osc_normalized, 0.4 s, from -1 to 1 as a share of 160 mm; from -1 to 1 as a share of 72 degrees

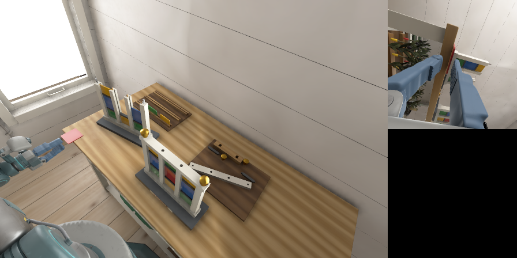R 278 568 748, 100 -8 0, 0 0 100, 22. Base. Camera 141 -202 1500, 60 32 -73, 56 -82 11

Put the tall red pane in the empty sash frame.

[0.061, -0.003, -0.005, 0.000, 0.000, 0.000, 0.51, 0.000, 0.000, 0.000]
